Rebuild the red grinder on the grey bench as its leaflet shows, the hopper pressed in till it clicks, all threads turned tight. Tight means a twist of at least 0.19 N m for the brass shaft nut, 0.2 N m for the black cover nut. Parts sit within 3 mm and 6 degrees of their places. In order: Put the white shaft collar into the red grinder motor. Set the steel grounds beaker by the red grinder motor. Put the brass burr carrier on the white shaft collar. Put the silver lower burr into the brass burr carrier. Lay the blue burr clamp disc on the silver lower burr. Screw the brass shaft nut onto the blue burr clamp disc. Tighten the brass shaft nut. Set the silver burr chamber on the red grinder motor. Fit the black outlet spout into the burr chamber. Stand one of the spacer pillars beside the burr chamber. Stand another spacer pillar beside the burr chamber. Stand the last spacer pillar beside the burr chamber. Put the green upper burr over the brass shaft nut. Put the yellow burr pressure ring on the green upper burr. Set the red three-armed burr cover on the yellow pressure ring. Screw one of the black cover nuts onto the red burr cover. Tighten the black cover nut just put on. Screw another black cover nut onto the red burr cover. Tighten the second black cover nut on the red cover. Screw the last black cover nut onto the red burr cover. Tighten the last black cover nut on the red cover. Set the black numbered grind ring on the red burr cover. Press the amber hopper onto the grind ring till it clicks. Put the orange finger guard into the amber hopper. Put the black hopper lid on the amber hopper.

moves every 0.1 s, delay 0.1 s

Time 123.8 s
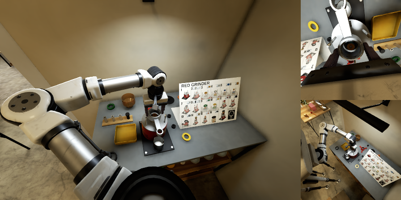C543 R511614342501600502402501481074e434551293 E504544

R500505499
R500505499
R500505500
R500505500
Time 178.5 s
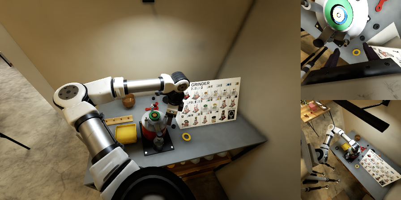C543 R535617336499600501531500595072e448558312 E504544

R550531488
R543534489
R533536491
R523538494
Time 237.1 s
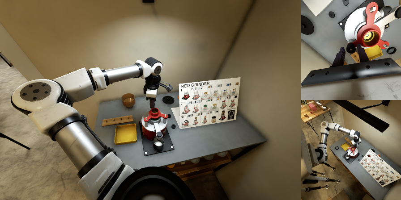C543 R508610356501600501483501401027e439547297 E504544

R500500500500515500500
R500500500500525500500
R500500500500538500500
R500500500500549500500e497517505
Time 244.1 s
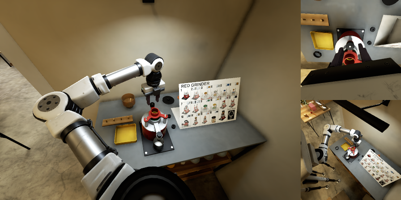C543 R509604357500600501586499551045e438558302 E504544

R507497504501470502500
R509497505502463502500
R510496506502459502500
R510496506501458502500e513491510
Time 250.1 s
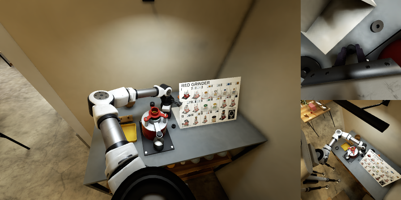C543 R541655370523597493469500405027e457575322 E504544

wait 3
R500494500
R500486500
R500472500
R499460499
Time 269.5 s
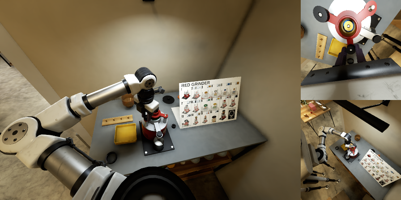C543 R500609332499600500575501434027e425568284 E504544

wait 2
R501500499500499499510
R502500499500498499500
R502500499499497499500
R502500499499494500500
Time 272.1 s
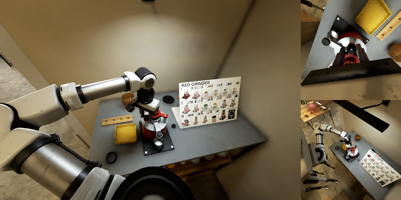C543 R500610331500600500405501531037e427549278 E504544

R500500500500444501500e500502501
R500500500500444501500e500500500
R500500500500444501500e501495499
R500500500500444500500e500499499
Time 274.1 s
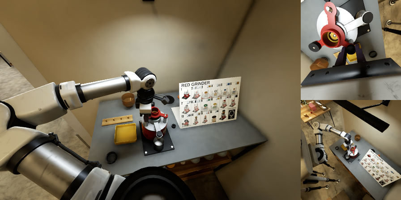C543 R500610331500600500487500401027e427548278 E504544

R501500500500555500500e495523508
R501500500500555499500
R501500500500556499500
R501500501500556499500
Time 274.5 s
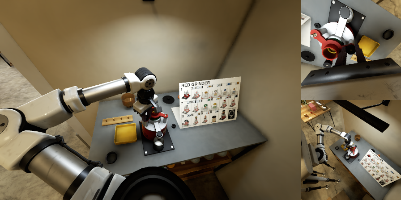C543 R500610331500600500420500440027e426558281 E504544

R502500501500556499500
R502500501500556499500e499523508
R502500501500556499500e499513504
R502500501500556498500e501502501
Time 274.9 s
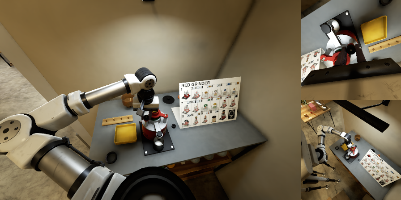C543 R500610331499600500401499517027e425565283 E504544

R503500501500556498500
R503500501500556498500e500500500
R503500501500556498500e500500500
R503500500500556499500e500502501
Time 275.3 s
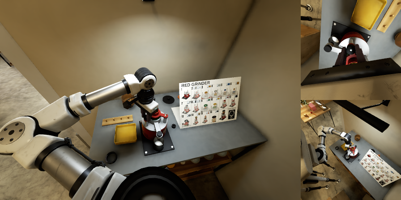C543 R500610331499600500445500584027e425565283 E504544

R503500500500556499500e500499500
R503500500499556498500
R503500500499556498500e501500501
R503500499499556499500e501495500
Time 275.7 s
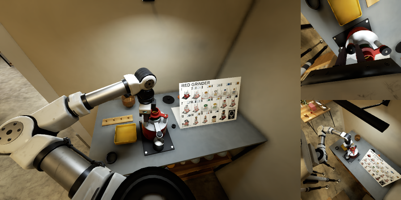C543 R500610332499600500523500597026e425566283 E504544

R503500499500556499500
R503500499499556499500e500500501
R503500499499556499500e501498501
R503500499499556499500e500500501
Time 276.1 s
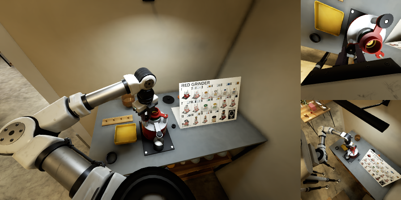C543 R500610332499600500587500550026e425565283 E504544

R503500499499557499500e500497500
R503500499499557499500
R503500499499556498500
R503500499499552498500
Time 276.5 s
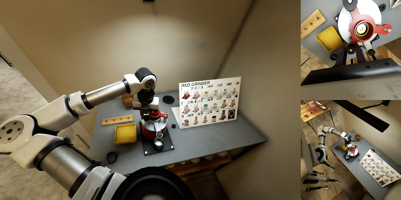C543 R500610332499600500598501480026e425565284 E504544

R502500499500533499500
R502500499500513499500
hold
hold
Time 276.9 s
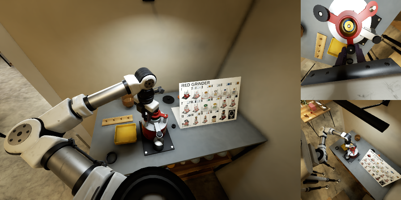C543 R500610332499600500576501435026e425570285 E504544

R500500500500500500500
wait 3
R501500499500499500511
R502500499500498499500
R502500499500497499500
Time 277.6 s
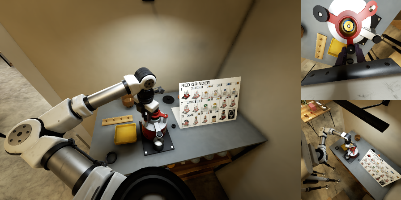C543 R500610332499600500576500436026e425570285 E504544

R502500499500494500500
R501500499500485500500
R500500500500475500500
R499500500500461500500
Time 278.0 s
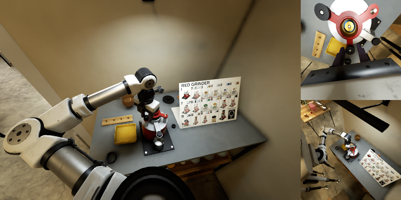C543 R500610331500600500586500448037e425569284 E504544

R500500500500450500500
R500500500500445500500
R500500500500445500500
R500500500500444500500
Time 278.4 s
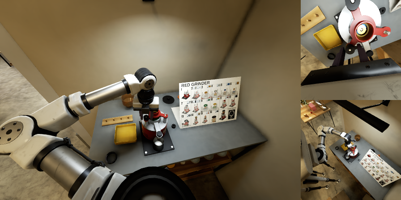C543 R500610331500600500598500518037e425562282 E504544

R500500500499444500500
R499500500499444501500
R499500500500444501500
R500500500501444500500e505475491
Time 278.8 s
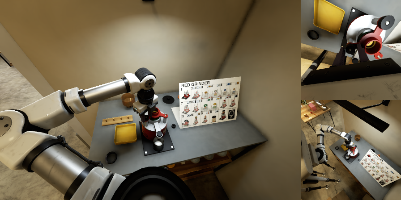C543 R500610331500600499554501584037e427553280 E504544

R500500500500445500500e503486495
R500499500500445500500e501496498
R500500500500444500500e501497499
R500500500500444501500e499500500
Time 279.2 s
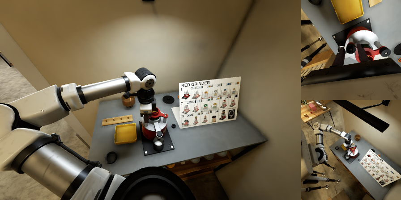C543 R500610331500600500477500597037e427548278 E504544

R500500500500444501500e500499500
R500500500500444500500e499503500
R500500500500444500500e501496498
R500500500500445501500e500501501
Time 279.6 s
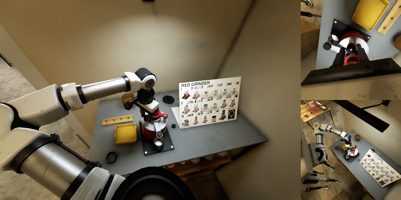C543 R500610331500600500413500549037e427548278 E504544

R500500500500445501500e501498500
R500500500500444500500e499504501
R499500500500444501500e500498499
R500500500500444501500e499503501
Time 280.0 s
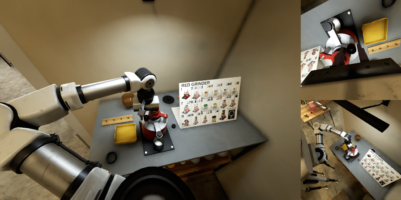C543 R500610331500600500402500480037e427549278 E504544

R500500500500444501500e500499500
R500500500500444500500e500500500
R500500500500444500500e500499499
R500500500500445500500
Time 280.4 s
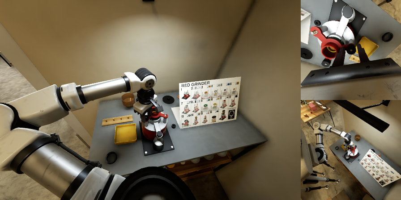C543 R500610331500600500457500410037e427549278 E504544

R500500500500448501500
R500500500500467501500
R500500500500488500500
R500500500
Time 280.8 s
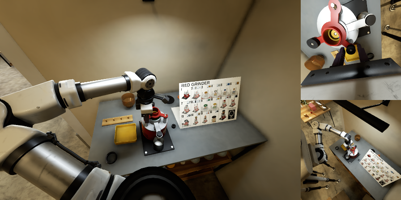C543 R500610331500600500515500401037e429543277 E504544

R500500500500500500500
hold
R500500500500500500485
hold
R500500500500501500500
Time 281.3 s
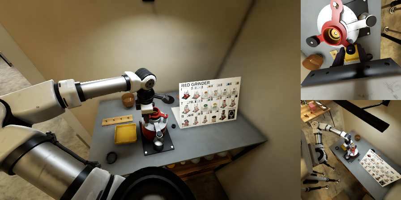C543 R500610331500600500515500401032e429543276 E504544

R500500500500503500500
R500500499500506500500
R500500499500515500500e497510503
R501500499500525500495
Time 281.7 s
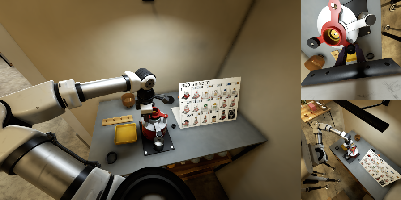C543 R500610331500600500504500400026e428544277 E504544

R501500499499539499500
R501500500499550499500
R501500500500555499500
R501500500500556499500e496523507
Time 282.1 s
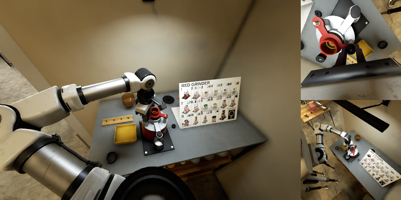C543 R500610331500600500442500418026e427552279 E504544

R501500500500556499500
R501500500500556499500
R502500500500557499500e497524507
R502500500500557499500
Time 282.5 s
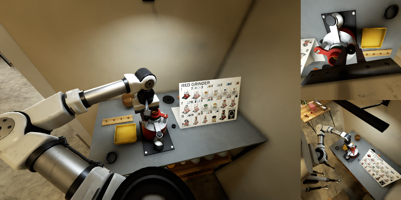C543 R500610331499600500401499486026e425561282 E504544

R502500500500556499500
R502500500500556498500e501503501
R502500500499556498500
R502500500499557499500e500504502
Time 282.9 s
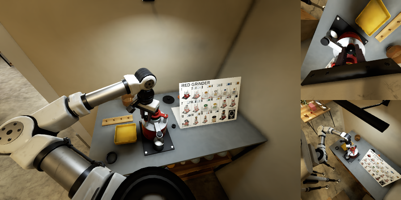C543 R500610331499600500422499562026e425565283 E504544

R502500500500557499500e501497500
R502500500500556499500
R502500500500556499500e500500500
R502500499499556499500e500499500
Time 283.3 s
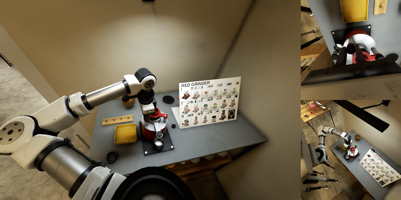C543 R500610332499600500482499598025e425565283 E504544

R502500499499556499500
R502500499499557499500e500499500
R502500499499557499500e500498500
R502500499499556499500e500502501
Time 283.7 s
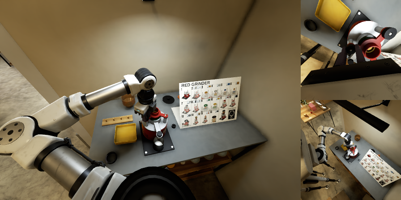C543 R500610331499600501559500580025e425566283 E504544

R502500499499556499500e500499500
R502500499499557499500e501499501
R502500499499557499500e500498500
R502500499499556499500e500499500
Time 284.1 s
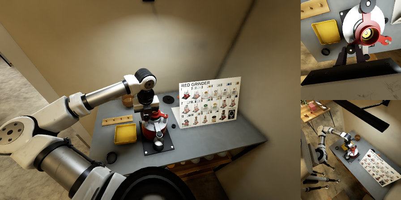C543 R500610331499600500600501502025e425565283 E504544

R502500499499556499500
R502500499499553499500
R502500499499534499500
hold
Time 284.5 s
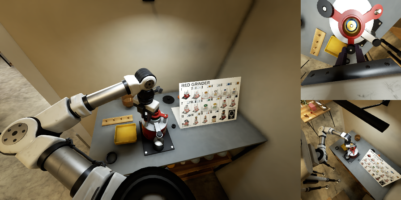C543 R500610331499600500580501440025e425568284 E504544

R502500499500503499500
hold
hold
R500500500500500500500
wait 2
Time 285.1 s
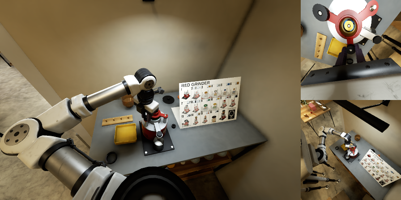C543 R500610332499600500577501436025e425569284 E504544

hold
R502500500500499500512
R503500499499498499500
R503500499499497499500
R502500500500495499500
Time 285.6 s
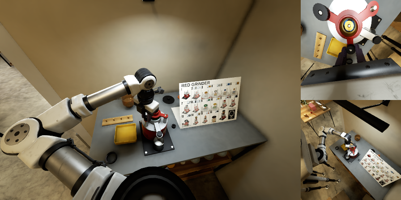C543 R500610331500600500579500438037e425569285 E504544

R500500500500486500500
R499500500500475500500
R500500500500462501500
R500500500500453501500
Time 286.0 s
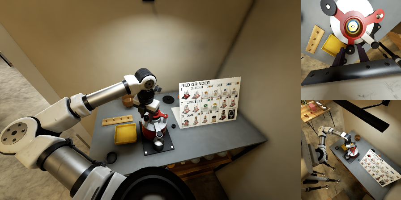C543 R500610331500600500595500469037e425566284 E504544

R500500500500448500500
R499500500500447500500
R500500500500447500500
R500500500500447500500
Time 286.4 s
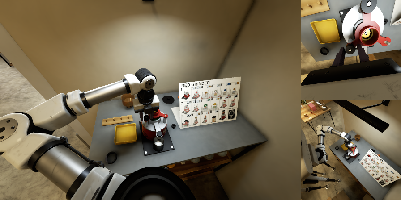C543 R500610331500600500590500543037e426559281 E504544

R500499500500447500500
R500499500500447501500
R500500500500447501500e505475493
R500500500500447500500e503486495
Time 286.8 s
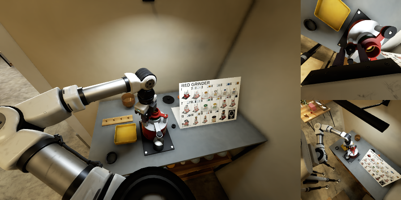C543 R501610331500600500543500590037e427552280 E504544

R500499500500447500500e500497498
R499500500500447500500e498505500
R500500500500447501500e499503501
R500500500500447501500e501496499
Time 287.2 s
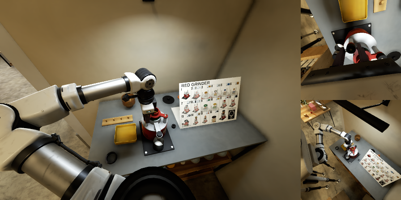C543 R500610331500600500467500594037e427549278 E504544

R500500500500447500500e501500500
R500500500500447500500e500497498
R500500500500447501500e499503501
R500500500500447501500e500499500
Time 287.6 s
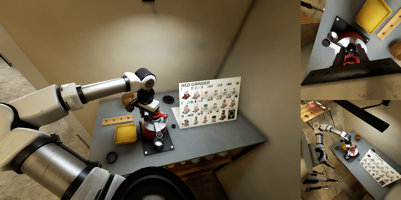C543 R500610331500600500406500535037e428549278 E504544

R500500500500447500500e501500500
R500499500500447501500e500499500
R500500500500447501500e499504501
R500500500500447501500e499502500
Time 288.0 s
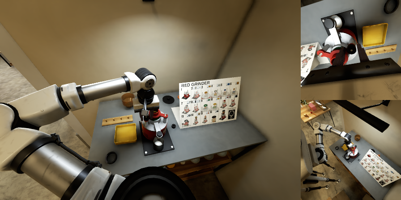C543 R500610331500600500408500460037e427549279 E504544

R500500500500447500500e500497498
R500500500500447500500e500500500
R500500500500446501500e501495499
R500500500500450501500e502494499
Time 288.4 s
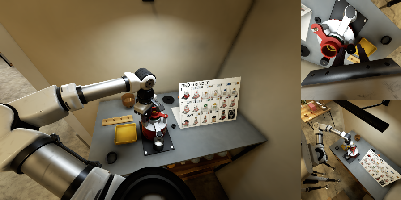C543 R500610331500600500463500407037e428548278 E504544

R500500500500469501500
R500500500500488500500
hold
hold
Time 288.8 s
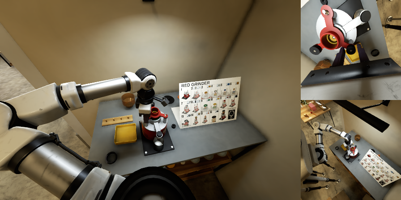C543 R500610331500600500491500400037e428547278 E504544

R500500500500501500463
R500500500500502500500
R500500500500503500500
R500500500500506500500
R500500500500514500500e498510503
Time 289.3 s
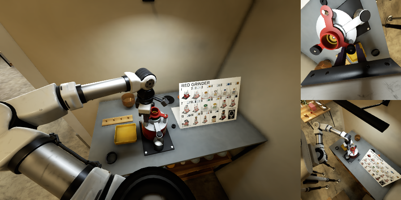C543 R500610331500600500489500401027e428547278 E504544

R500500500500525500500
R500500500500539500500
R500500500500551499500
R501500500500556499500
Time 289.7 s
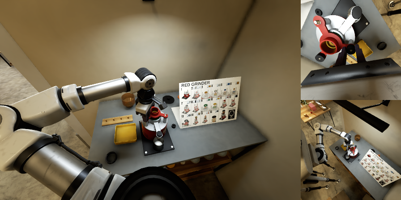C543 R500610331500600500446500416026e426554280 E504544

R501500501500557499500
R501500501500557499500
R501500501500556499500e499523508
R502500501500556499500
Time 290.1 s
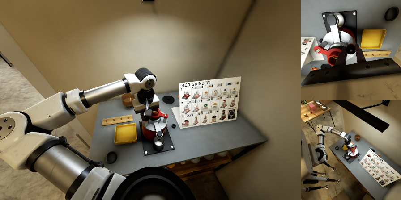C543 R500610331499600500402499483026e425562283 E504544

R502500501500557498500e500509503
R503500501500557498500e501500501
R503500501500557498500
R503500501500557498500e501501501
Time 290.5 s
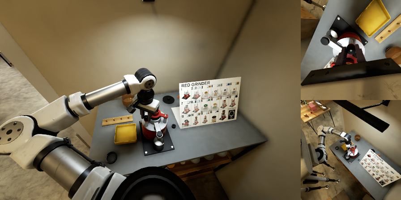C543 R500610331499600500420499560026e425566284 E504544

R503500501500557498500e501501501
R504500500500557498500e500503501
R504500500499556498500e500498500
R504500500499548498500e501498501
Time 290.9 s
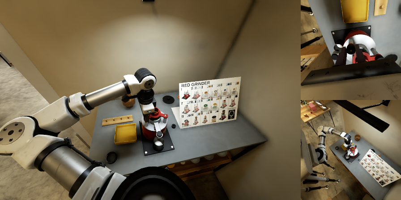C543 R500610331499600500490499600026e425565283 E504544

R504500500499538499500
R503500499500525499500
R502500499500515499500
R501500500499509499500
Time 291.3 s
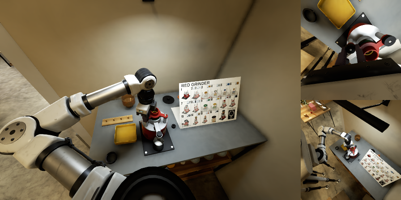C543 R500610331500600501536500593027e425567284 E504544

R501500500499508499500
R501500500500507500500e500498500
R500500501500508500500e500492498
R500500501500510500500e500487496
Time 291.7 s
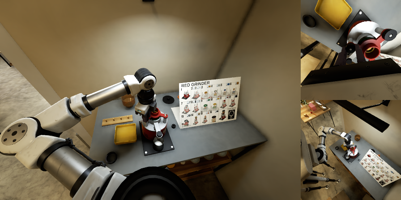C543 R500610331500600500547500588026e425566284 E504544

R500500501500512500500
R500500501500512500500
R500500501500511500500
R500500501500509500500
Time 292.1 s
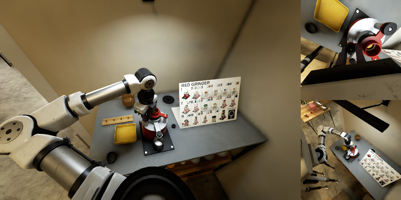C543 R500610331500600500561500579025e425565283 E504544

R500500501500508500500
hold
hold
R501500501500501500520
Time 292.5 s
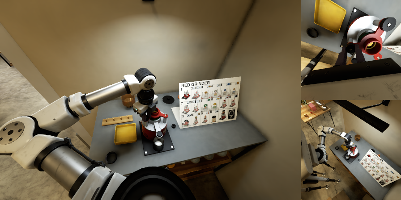C543 R500610331500600500567500575025e425565283 E504544

hold
hold
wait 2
R500500500500501500500
hold
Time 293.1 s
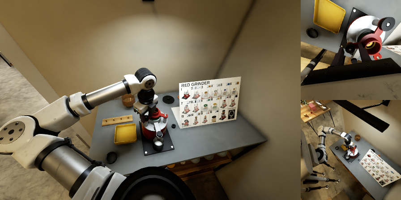C543 R500610331500600500567500574045e425566284 E504544

R500495500
R501487501500499500500
R507477503500495500500
R516471506500489500500
